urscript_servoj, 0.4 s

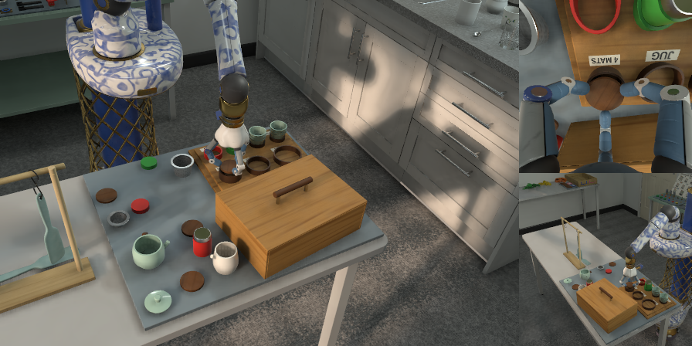R joints -45 61 -35 89 45 45 -69, 537 183 72, -1 -1 -100, 50 86 -1, 48, tips 0 -33 136, 27 15 134, -28 16 133. Torso joints 591. Base. Camera 1551 -265 979, -68 36 -64, 43 90 6
servoj([-0.7792, 1.0710, -0.6071, 1.5601, 0.7839, 0.7817, -1.2108])
rq_move(168)
set_thumb([0.000, -0.033, 0.136])
set_index([0.027, 0.015, 0.134])
set_middle([-0.028, 0.016, 0.133])
set_torso([0.591])
set_base([0.000, 0.000, 0.0000])

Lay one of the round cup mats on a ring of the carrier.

servoj([-0.7848, 1.1141, -0.6154, 1.5111, 0.7618, 0.8181, -1.1695])
rq_move(196)
set_thumb([0.000, -0.027, 0.134])
set_index([0.021, 0.012, 0.131])
set_middle([-0.020, 0.011, 0.130])
